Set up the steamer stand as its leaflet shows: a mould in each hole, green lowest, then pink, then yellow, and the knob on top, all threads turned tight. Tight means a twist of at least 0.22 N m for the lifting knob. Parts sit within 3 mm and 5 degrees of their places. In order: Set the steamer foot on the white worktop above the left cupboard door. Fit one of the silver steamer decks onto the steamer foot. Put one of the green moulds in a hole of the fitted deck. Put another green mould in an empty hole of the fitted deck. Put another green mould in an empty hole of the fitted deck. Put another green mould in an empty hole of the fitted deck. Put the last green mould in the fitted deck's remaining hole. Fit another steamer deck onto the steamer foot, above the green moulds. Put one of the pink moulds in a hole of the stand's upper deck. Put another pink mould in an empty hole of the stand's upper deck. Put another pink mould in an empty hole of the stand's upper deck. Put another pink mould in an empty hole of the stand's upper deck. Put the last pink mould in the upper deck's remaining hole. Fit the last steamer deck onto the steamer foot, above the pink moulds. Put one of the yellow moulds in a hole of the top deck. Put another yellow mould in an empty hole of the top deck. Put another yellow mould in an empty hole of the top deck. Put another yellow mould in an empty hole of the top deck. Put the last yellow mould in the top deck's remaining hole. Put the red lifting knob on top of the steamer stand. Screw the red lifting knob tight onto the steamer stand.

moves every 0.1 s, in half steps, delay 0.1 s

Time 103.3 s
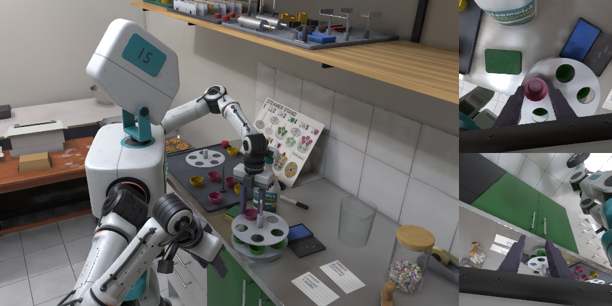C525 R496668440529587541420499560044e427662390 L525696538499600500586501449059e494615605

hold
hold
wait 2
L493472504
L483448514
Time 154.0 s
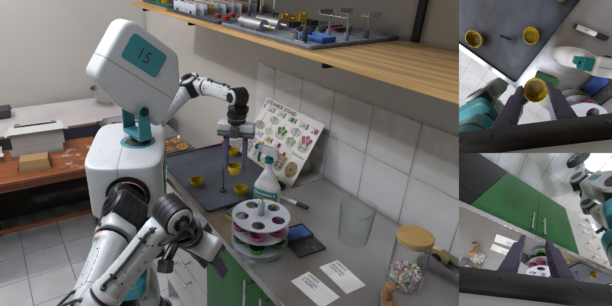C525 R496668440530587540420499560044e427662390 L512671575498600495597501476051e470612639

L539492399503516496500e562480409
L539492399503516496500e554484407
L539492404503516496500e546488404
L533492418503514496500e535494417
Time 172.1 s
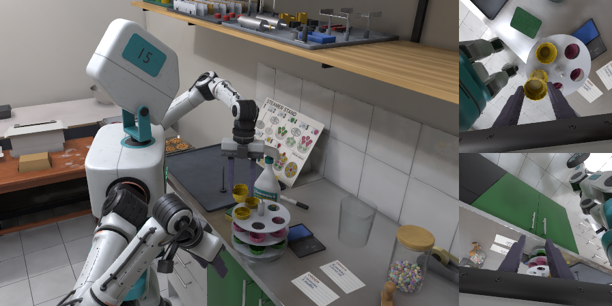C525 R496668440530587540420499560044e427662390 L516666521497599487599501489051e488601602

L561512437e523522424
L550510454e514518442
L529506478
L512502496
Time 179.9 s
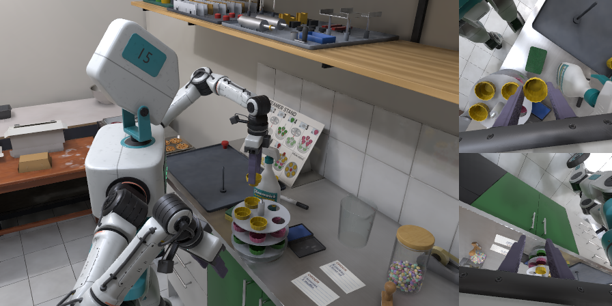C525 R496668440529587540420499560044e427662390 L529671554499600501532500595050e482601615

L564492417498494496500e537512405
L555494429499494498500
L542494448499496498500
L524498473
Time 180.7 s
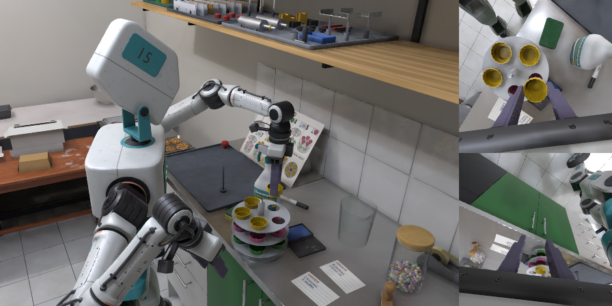C525 R496668441530587541420499560044e427662390 L543669535500600500528500596050e492605589

hold
L502524499
L502548499
L500558500
L500552500e506512506
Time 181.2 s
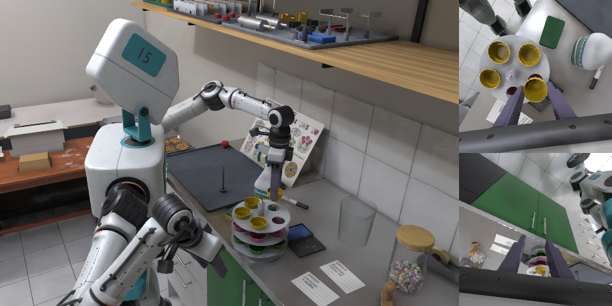C525 R496668440530586541420499560044e427662390 L543674534499600500528500596050e493607590

L500544500
L500534500500500500515
L500518500
L500504500
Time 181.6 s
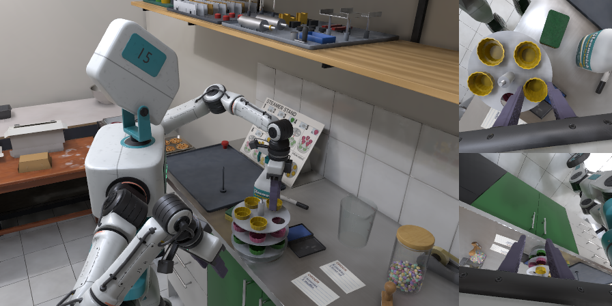C525 R496668440530586541420499560044e427662390 L543684534499600500528500596050e495610591

L500500500
hold
hold
hold
hold
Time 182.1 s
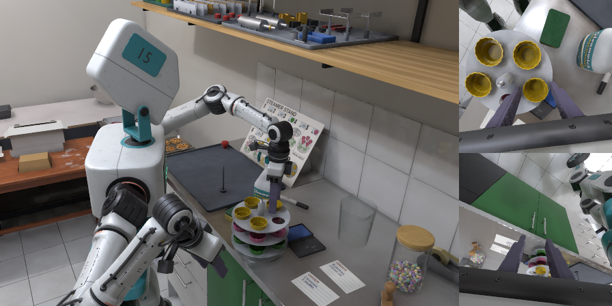C525 R496668440529587541420499560044e427662390 L543685534499600500528500596065e495610591

L506470506
L514446517
L534452545499504498500
L553474572501508497500
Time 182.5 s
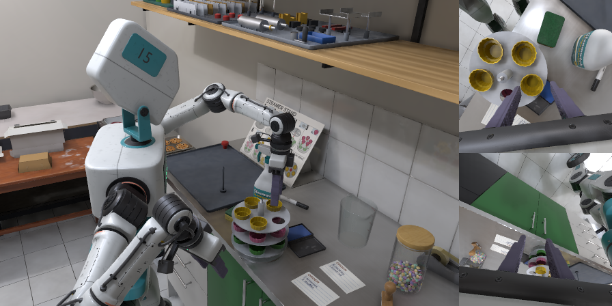C525 R496668440530586541420499560044e427662390 L546677537500600500529500596065e494609591

L560486586501506497500e500508525
L558492589498504496500e501508527
L551494590500500496500e498510530
L549498594500494496500e498514530
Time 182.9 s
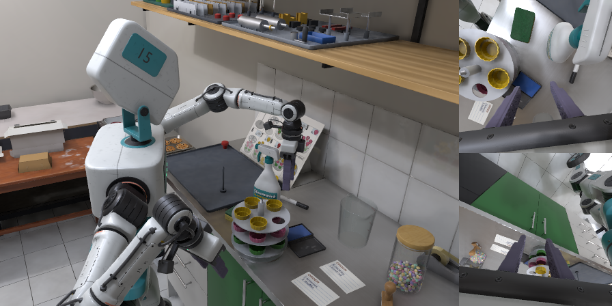C525 R496668440530586541420499560044e427662390 L558674556502600499532501595065e494610597

L544502597500490496500e498514533
L536506599499486494500e495512541
L531508599499484494500e492510541
L529510600499484494500
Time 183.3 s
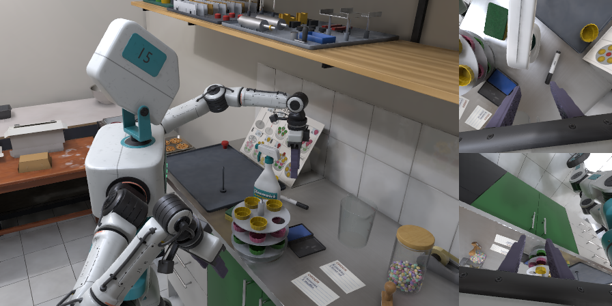C525 R496668440530586541420499560044e427662390 L567675578506600498524501597065e494614605

L521516602502486495500
L510524602502492495500
L494534594500500496500
L480542588500508496500e462510573
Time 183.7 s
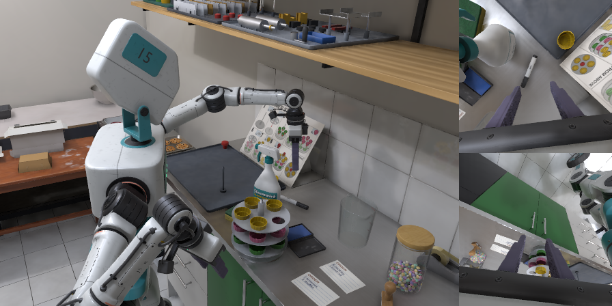C525 R496668440530586541420499560044e427662390 L571679600510600498517500599065e491617615

L464550581500516496500e453510580
L453556573498522496500e448514580
L449560569499526498500e447522574
L448558564499526498500e447524565
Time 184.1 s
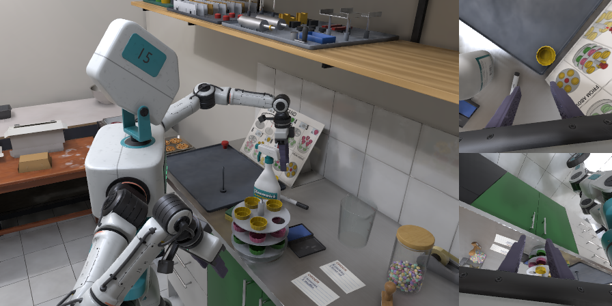C525 R496668440530586541420499560044e427662390 L562691617512599496530500595065e482620632

L456548553499522498500e455524552
L466536541500516500500
L483520523
L495506507500502500500
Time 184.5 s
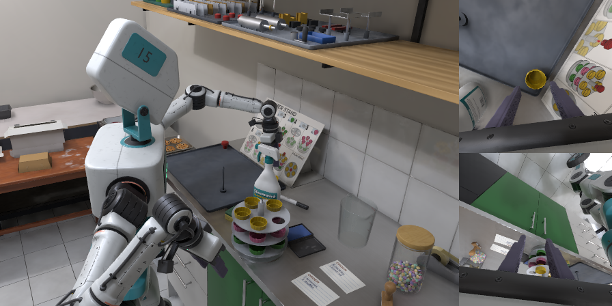C525 R496668441530586541420499560044e427662390 L554700628512599494544500590065e472625644

hold
hold
L502524499
L504546498
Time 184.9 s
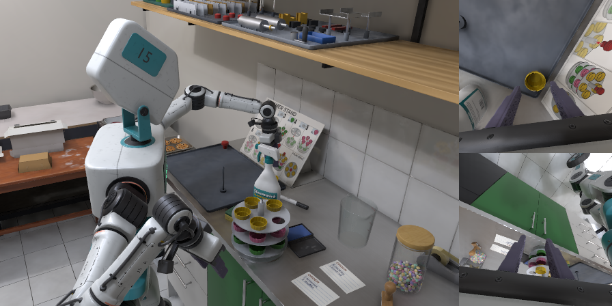C525 R496668440530586541420499560044e427662390 L554701628513599494544500590065e471626645

L503552501
L500542500500500500481
L500526500
L500512500
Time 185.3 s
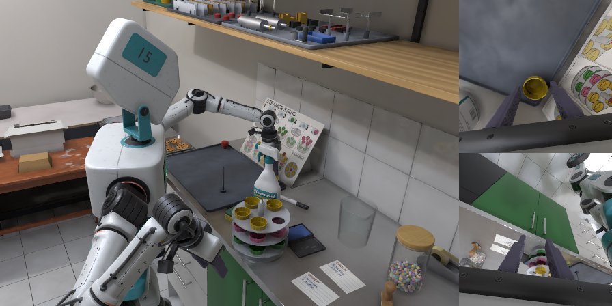C525 R496668440529587541420499560044e427662390 L554711628512599494544500590065e473630644

hold
hold
hold
hold
L500500500500500500492
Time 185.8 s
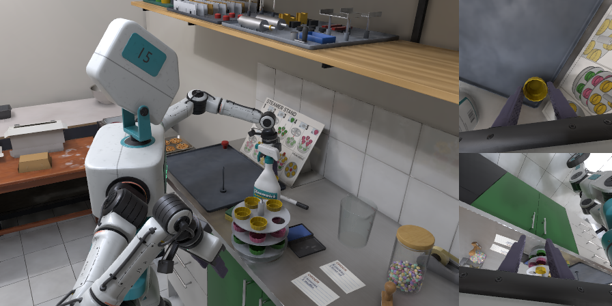C525 R496668440529587541420499560044e427662390 L554712628512599494544500590051e473631645

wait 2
L503470496500500500504
L507438487e501468490
L516424466501498502500
L528424446
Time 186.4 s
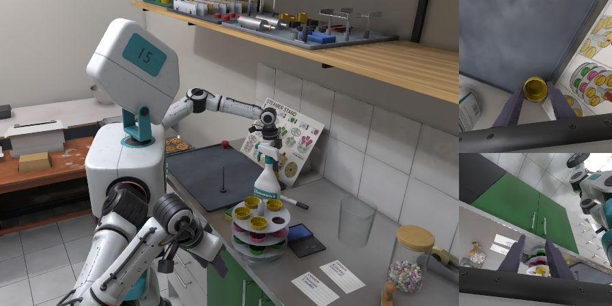C525 R496668441529587541420499560044e427662390 L555705627513599493544500590051e473628644

L534426436501498502500
L534428436501498502500
L534428436501498502500
L534428434500496500500e536466437
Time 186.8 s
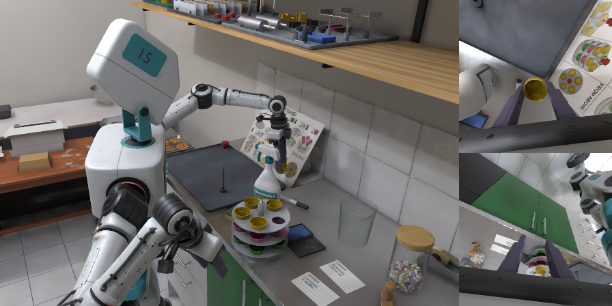C525 R496668440530587541420499560044e427662390 L561689614511599495542500591051e480621634

L532432428500494500500
L527436424500490500500
L520446416499484498500
L515456410500480496500
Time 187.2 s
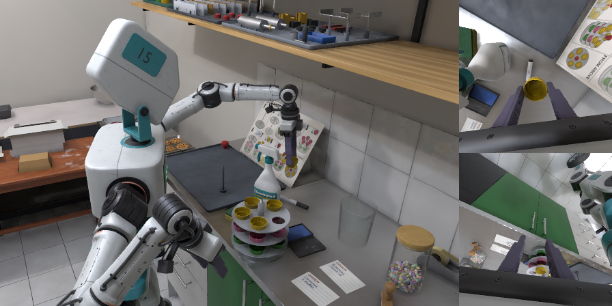C525 R496668440530587540420499560044e427662390 L568674599511599495538500593051e488615620

L508470405500474496500e512474446
L498480401498472496500e506474449
L490486398498476496500e504478457
L482492400498484496500e506482460
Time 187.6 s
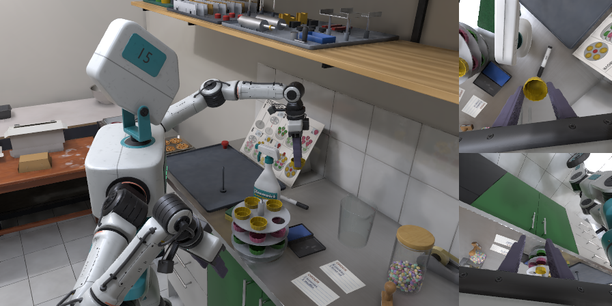C525 R496668440529587540420499560044e427662390 L570666578514599497520500598051e491609607

L475496400e502484462
L469502401499504498500e503488464
L461504403500514500500e502488465
L456506406499520503500e502492465
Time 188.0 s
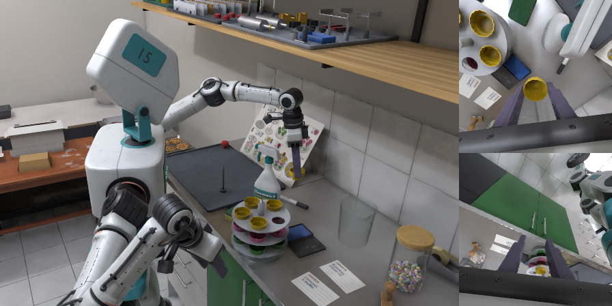C525 R496668440529587541420499560044e427662390 L564666556516599498514499599051e491606599

L456508406499522503500e503494464
L456508406499524503500e503496460
L454506407499524503500
L455506408499522503500
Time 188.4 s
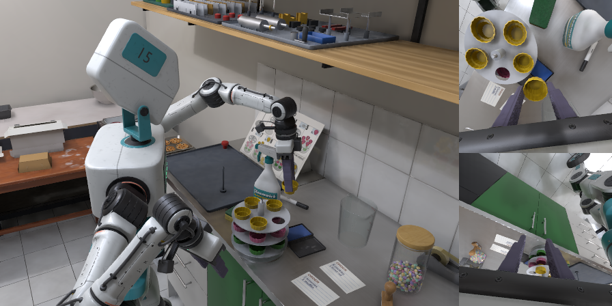C525 R496668440530587541420499560044e427662390 L555667535514599496530500595051e492604590

L463506423501518502500
L473506442500514500500
L486504469498508501500
hold
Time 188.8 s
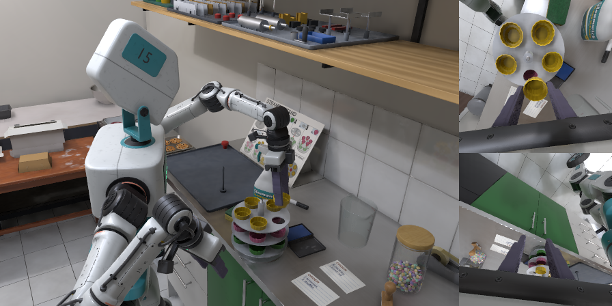C525 R496668440529587541420499560044e427662390 L546668517513599495543499590051e492605581

L500500500
L500500500
L500504500
L499524498e501502502
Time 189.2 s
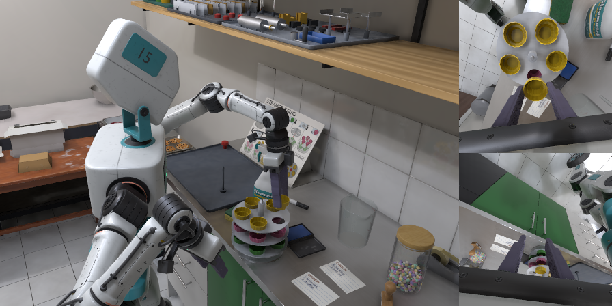C525 R496668441529587541420499560044e427662390 L546668516512599494544500590051e492605581

L497546499e505508504
L497554499
L500552500
L500544500
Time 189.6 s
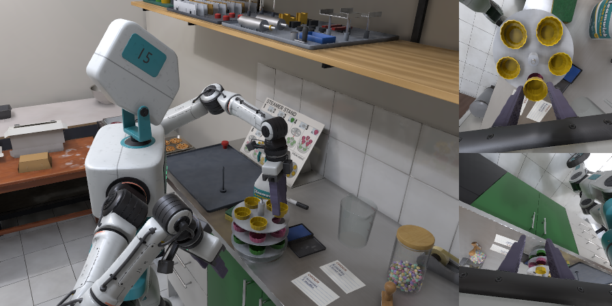C525 R496668440529587541420499560044e427662390 L545677516512599494544500590051e493607581

L500534500500500500514
L500520500
hold
hold
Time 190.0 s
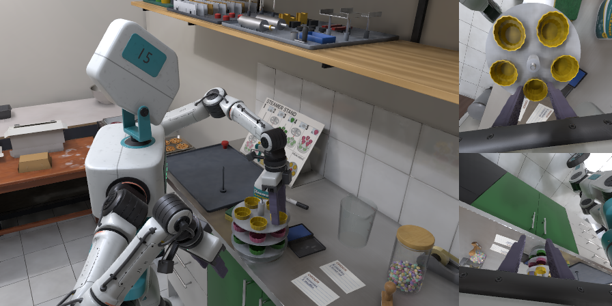C525 R496668440530587541420499560044e427662390 L545684516512599494544500590051e495610582

hold
hold
hold
hold
L500466500
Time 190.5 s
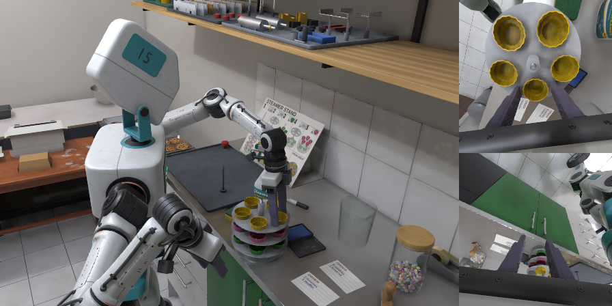C525 R496668440529587541420499560044e427662390 L545684516512599494544500590065e495610582

L496434502500500500487e485468497
L478420510
L456424524
L443448549500494500500
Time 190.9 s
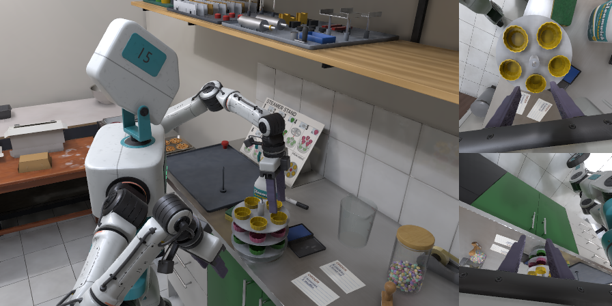C525 R496668440529586541420499560044e427662390 L542671517512599493544500590065e492605583

L441476571499488498500e463460584
L452502588499482498500e461472592
L462516598499478498500e462486593
L469522603499476498500e461494592
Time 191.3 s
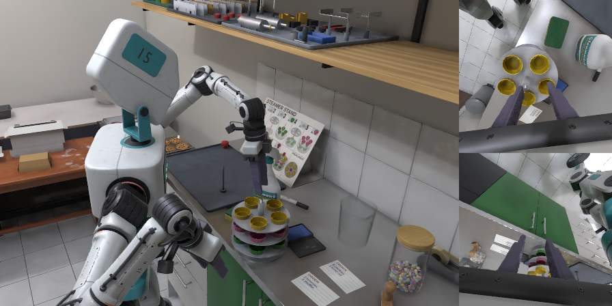C525 R496668440529586541420499560044e427662390 L531667534515599494534500594052e484596600

L472520604499476498500e456498587
L471520602501476497500e454502582
L471522602501476497500e449508578
L471520602501474497500e445512575
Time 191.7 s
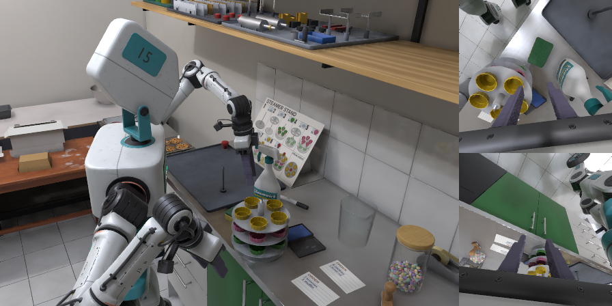C525 R496668440530586541420499560044e427662390 L524671557519598496517500599052e474596621

L471520602501474497500e442518573
L474520603501476497500e440524569
L474520603501476497500e438530566
L477518604503476496500e436536562
